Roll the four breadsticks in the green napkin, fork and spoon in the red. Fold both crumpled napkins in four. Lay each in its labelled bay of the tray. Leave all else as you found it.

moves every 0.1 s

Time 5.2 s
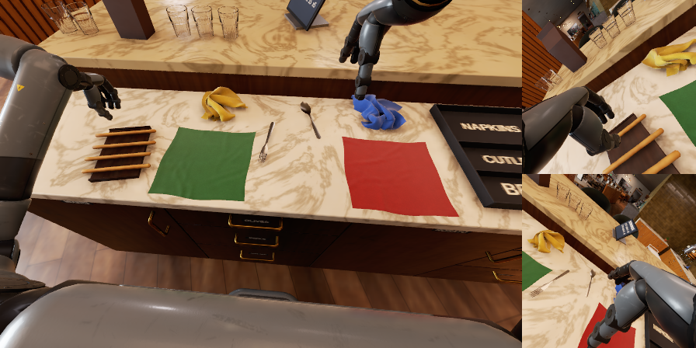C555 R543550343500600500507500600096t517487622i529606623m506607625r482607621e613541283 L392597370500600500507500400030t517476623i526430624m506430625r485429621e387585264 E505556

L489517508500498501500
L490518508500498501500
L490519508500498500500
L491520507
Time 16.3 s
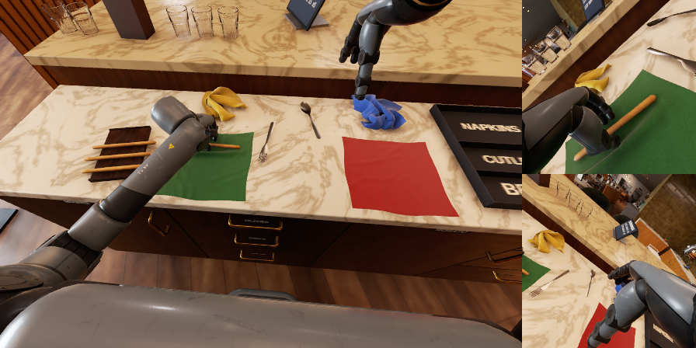C555 R543550343500600500507500600096t517487622i529606623m506607625r482607621e613541283 L457627368500600500485500401029t517478623i525432624m506432624r486432621e407603271 E505556

Lt501500500
Lt500499500r500502500
Lt500494500i500502500m500501500r501506500
Lt500491499i500503499m500502499
Li500503499
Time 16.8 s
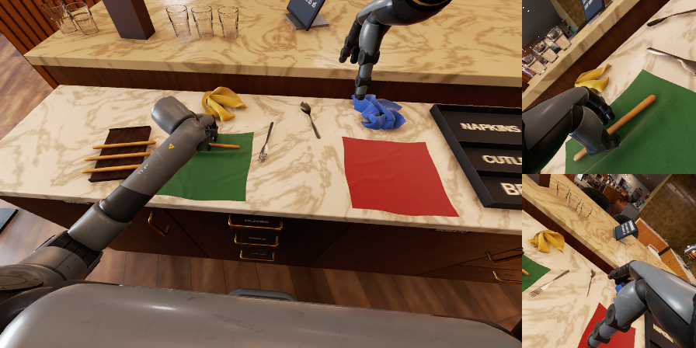C555 R543550343500600500507500600096t517487622i529606623m506607625r482607621e613541283 L457627368500600500485500401023t517473623i525434624m506433624r486436621e407603271 E505556

Li500503499m500502499r500502500
Lt500504501i500497501m500498501r499494500
hold
hold
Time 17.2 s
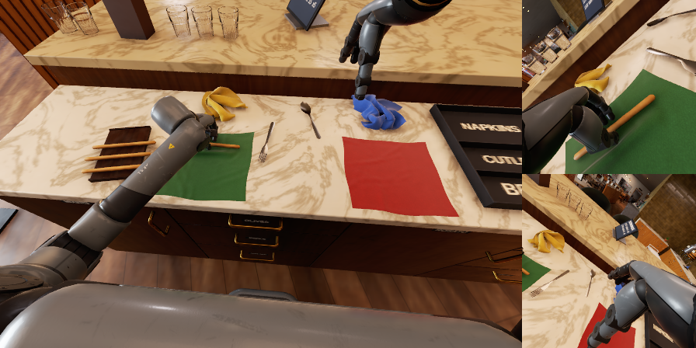C555 R543550343500600500507500600096t517487622i529606623m506607625r482607621e613541283 L457627368500600500485500401021t517471623i525434624m506433624r486435621e407603271 E505556

L500492500
L500484500
L498479500500499500500
L494479499500498500500
